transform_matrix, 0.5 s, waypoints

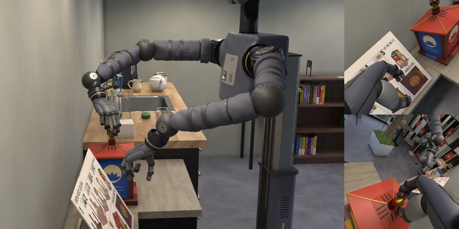R 573 -60 268, -3 6 -100, -42 90 7, 20, tips 14 29 124, 24 65 125, 6 65 124, -9 40 59, -21 39 53. L 521 250 203, -7 -12 -99, -87 50 0, 44, tips 15 -17 124, 23 -76 126, 6 -77 126, -10 -40 66, -22 -39 59. Base. Camera 771 1583 735, -25 -94 -23, -97 26 1
right matrix: -0.905 -0.424 -0.028 0.573 -0.425 0.903 0.060 -0.060 -0.001 0.066 -0.998 0.268; gripper: 0.020; thumb: 0.014 0.029 0.124; index: 0.024 0.065 0.125; middle: 0.006 0.065 0.124; ring: -0.009 0.040 0.059; little: -0.021 0.039 0.053
left matrix: -0.493 -0.867 -0.067 0.521 -0.859 0.498 -0.121 0.250 0.138 -0.002 -0.990 0.203; gripper: 0.044; thumb: 0.015 -0.017 0.124; index: 0.023 -0.076 0.126; middle: 0.006 -0.077 0.126; ring: -0.010 -0.040 0.066; little: -0.022 -0.039 0.059
base: 0.000 0.000 0.000

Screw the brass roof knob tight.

right matrix: -0.958 0.286 0.017 0.571 0.287 0.956 0.066 -0.061 0.003 0.068 -0.998 0.269; gripper: 0.022; thumb: 0.014 0.028 0.124; index: 0.024 0.066 0.125; middle: 0.007 0.066 0.125; ring: -0.009 0.040 0.058; little: -0.021 0.040 0.052
left middle: 0.006 -0.076 0.126; ring: -0.010 -0.041 0.065; little: -0.021 -0.039 0.060
